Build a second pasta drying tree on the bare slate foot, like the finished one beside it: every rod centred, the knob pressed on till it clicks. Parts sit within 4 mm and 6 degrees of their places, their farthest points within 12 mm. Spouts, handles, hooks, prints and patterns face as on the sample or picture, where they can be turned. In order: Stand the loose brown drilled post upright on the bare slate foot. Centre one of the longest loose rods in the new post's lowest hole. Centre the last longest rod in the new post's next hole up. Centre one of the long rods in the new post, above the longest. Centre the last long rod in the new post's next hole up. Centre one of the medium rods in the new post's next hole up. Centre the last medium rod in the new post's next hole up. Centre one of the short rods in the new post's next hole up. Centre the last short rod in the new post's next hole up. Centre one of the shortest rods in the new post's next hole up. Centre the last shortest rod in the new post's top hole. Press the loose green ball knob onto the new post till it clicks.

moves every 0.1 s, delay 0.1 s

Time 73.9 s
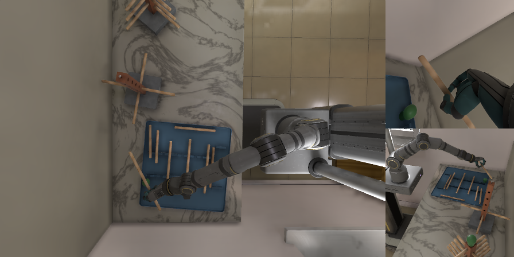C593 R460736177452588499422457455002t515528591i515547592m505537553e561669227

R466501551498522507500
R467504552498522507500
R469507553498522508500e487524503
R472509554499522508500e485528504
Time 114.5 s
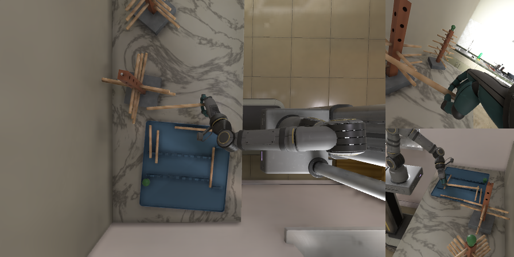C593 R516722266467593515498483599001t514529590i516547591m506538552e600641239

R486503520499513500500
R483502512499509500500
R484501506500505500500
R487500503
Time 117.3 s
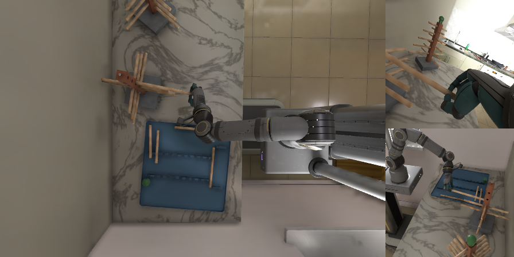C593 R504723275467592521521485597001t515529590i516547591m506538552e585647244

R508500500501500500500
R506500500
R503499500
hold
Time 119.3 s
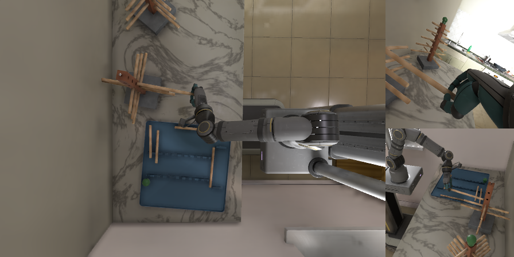C593 R506722274471594520516484598001t515529590i516547591m506538552e587646243

R496500501
R495500501
R494500502
R494500502
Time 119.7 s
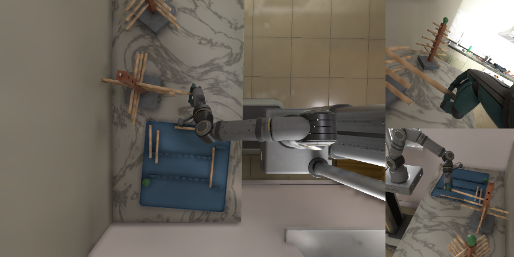C593 R504722275471594520516484598001t515529590i516547591m506538552e586647244

hold
hold
hold
hold
R484501503
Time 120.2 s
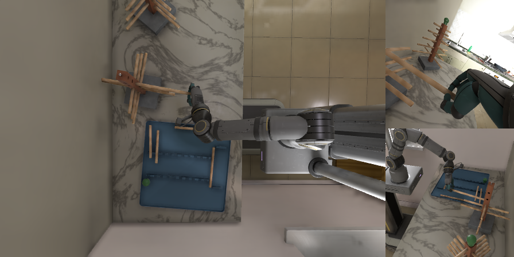C593 R503722275471594520516484598001t515529590i516547591m506538552e585647244

R469501505
R452503507
R443503508500500501500
R442503509
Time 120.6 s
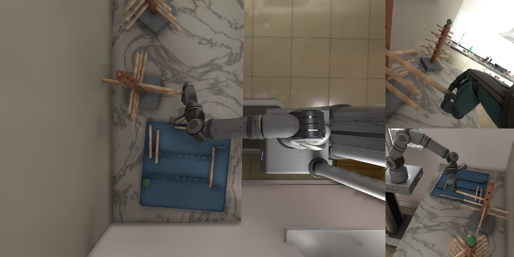C593 R495723276471594520516485598001t515529590i515547591m506538552e578651245

R446503508
R456503507
R466503505501500502500
R476502504
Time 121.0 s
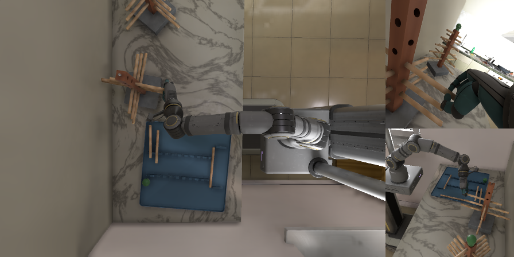C593 R477724279471594520516485597001t515529590i515547591m506538552e565664247

R483501503
R489500502
hold
hold
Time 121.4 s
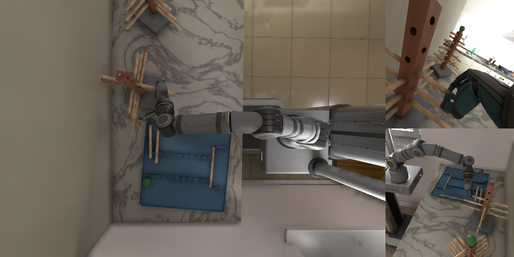C593 R471724280469593521517484597001t515529590i515547591m506538552e560671246

hold
hold
R500500500
R501500500
hold
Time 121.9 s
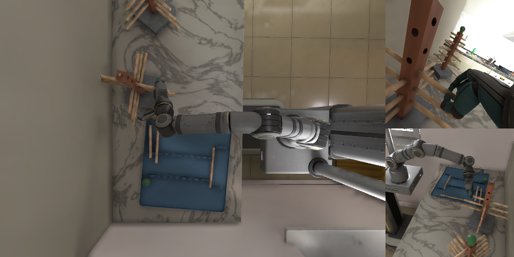C593 R471724280469593521517484597001t515529590i515547591m506538552e560671246

hold
hold
R501500500t503516491
R502500500
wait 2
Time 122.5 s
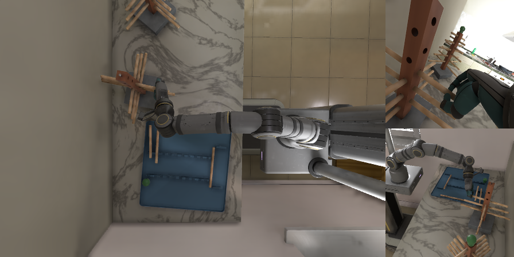C593 R471724280469593521517484597001t516529590i516547591m506538552e561670246

hold
R501499500
R502499500
hold
hold
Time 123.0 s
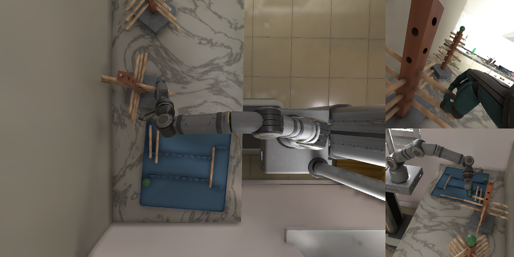C593 R471724280469593521517484597001t516529590i516547591m506538552e561670246

hold
Rt502512494i503487492
Rt501504498i501495498
Rt500499500i500501500
Rt500499500
R500500500t500498500i500502500
Rt500498500i500502500
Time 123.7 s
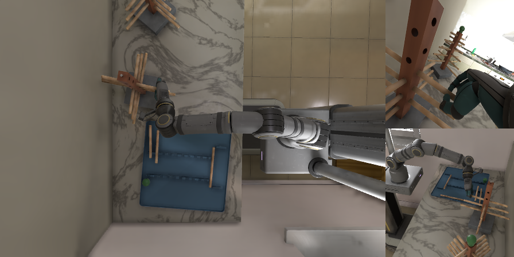C593 R472724280469593521517484597004t516527590i515549592m506538552e561669246

Rt500495501i499506499m500500502
Rt499496500m500499505
Rt499498500i499504500
Rm500500505
R501498500m500500505
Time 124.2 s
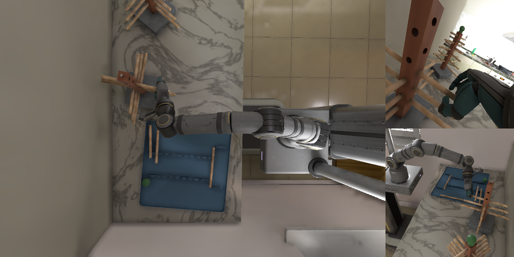C593 R472724280469593521517484597010t515523590i515555591m506537556e561669246

R503488497m500500505
R506475494
R506462494
R504455496
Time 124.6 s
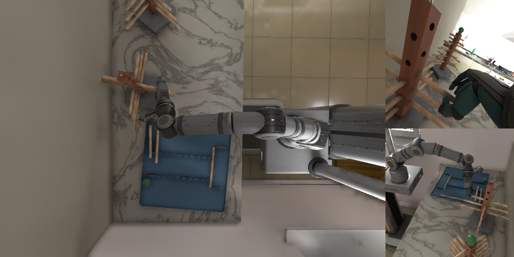C593 R472721279469593521517484597010t515523590i514555591m506537562e562668246

R502456499
R501462500
R500476501
R500488500
